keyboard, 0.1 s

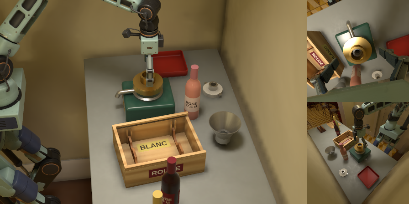R -11 1201 1476, -1 100 0, -5 0 100, 138. Base. Camera 1373, 0 67 74, 100 -1 0

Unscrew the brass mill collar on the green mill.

> a1 f6
